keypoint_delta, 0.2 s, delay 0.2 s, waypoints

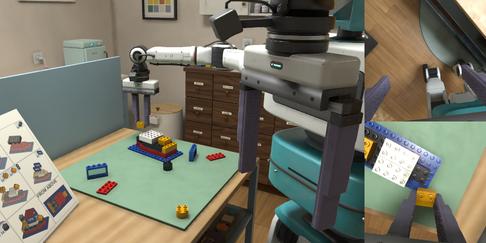R -154 417 1193, 0 100 0, -95 0 32, 30. L 122 209 359, 0 100 0, -42 0 91, 128. Base. Camera 1354, 0 33 94, 100 0 0

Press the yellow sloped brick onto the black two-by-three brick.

R499493485474500517530501485 L500500500 B500500500
